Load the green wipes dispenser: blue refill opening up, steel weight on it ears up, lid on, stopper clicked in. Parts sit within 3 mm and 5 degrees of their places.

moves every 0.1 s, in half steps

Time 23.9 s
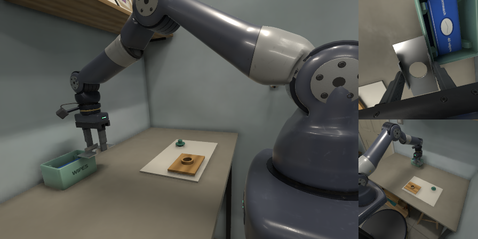C513 R424560400500600500408500539054e492462367

R403500477
R407500478
R426498483502502501500
R446498487
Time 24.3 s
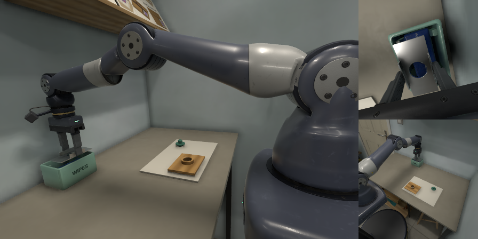C513 R405561395501600500408501540054e481484364

R471496494
R491498498
R502496501499500502500
hold
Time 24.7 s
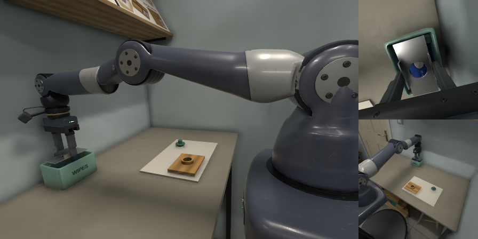C513 R401561394500600500408500540054e479492364

hold
R502504501
R502514501500498500500
R503520500
